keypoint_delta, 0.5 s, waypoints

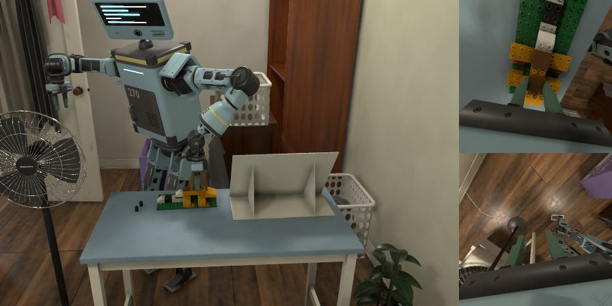R -855 516 1898, 0 100 0, 50 0 87, 41. L -138 751 1480, -1 100 0, -11 0 99, 31. Base. Camera 828, 0 38 93, 100 0 0

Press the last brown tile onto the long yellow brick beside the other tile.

R500500500 L501509500503501469496501530
